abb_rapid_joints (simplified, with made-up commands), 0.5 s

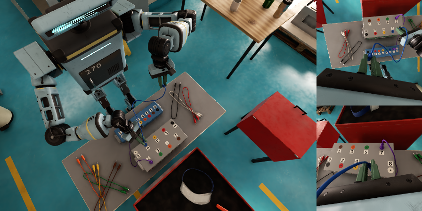R joints 68 28 -69 104 28 -73 54, 556 -70 204, 69 19 -70, 28 -96 1, 11. L joints 111 42 -76 113 -86 97 -128, 431 161 422, 28 -10 -95, -33 -94 0, 11. Torso joints 513. Base. Camera 734 -132 1149, -29 26 -92, 63 77 2
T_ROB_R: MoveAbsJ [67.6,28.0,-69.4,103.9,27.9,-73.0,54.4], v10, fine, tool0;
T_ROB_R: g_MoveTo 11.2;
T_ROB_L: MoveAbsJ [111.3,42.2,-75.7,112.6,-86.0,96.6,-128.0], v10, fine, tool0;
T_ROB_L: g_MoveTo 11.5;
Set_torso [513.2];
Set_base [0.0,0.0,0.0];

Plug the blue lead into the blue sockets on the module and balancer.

T_ROB_R: MoveAbsJ [64.8,27.6,-70.5,101.6,24.9,-69.9,54.8], v80, fine, tool0;
T_ROB_R: g_MoveTo 0.0;
T_ROB_L: MoveAbsJ [109.0,41.0,-77.0,112.3,-86.7,95.9,-127.7], v60, fine, tool0;
T_ROB_L: g_MoveTo 0.5;
Set_base [0.1,0.0,0.0];
